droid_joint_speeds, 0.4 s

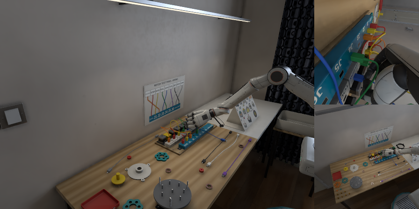R joints 8 56 83 -58 -52 -12, 882 37 70, 85 -4 -52, 6 100 3, 0, tips 23 56 154, 26 75 156, 10 62 91, -14 58 81, -31 59 73. Torso joints 536. Base. Camera 279 1203 717, 57 -75 -35, -80 -61 1

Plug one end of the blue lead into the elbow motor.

[0.00, 0.02, -0.01, 0.02, -0.01, -0.02, 1.00, 0.000, 0.000, 0.000, 0.000, 0.000, 0.000, 0.000, 0.007, -0.004, -0.001, 0.008, -0.006, 0.000, 0.000, 0.000, -0.001, 0.000, 0.000, 0.000]
